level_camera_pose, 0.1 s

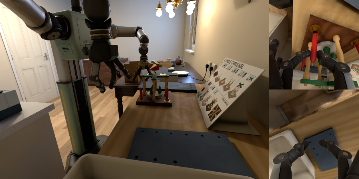R -101 130 440, 1 100 1, 52 -1 85, 23, tips 0 -21 145, 23 102 129, 0 19 147, -23 102 129. L 63 249 976, -1 88 -48, 100 4 3, 9, tips 0 13 145, 23 -82 143, 0 -14 147, -23 -82 143. Base. Camera 371, -2 32 95, 100 5 0
R475532360501600501552499585023t500500500i500500500m500500500r500500500 L516562494499588452600504503009t500500500i500500500m500500500r500500500 B500500500

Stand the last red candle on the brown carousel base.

Rt500500501i500501500r500501500 L516563494499588452600504503000t500493497i500499500m500511496
